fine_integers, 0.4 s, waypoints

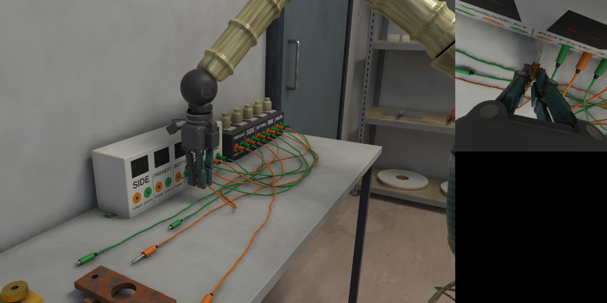R 745 -56 56, 3 -2 -100, -29 -96 1, 12. Camera 423 799 433, 26 -91 -32, -96 -28 -1
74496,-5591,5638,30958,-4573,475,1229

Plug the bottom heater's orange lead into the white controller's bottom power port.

74872,-5722,5741,30958,-4569,475,0
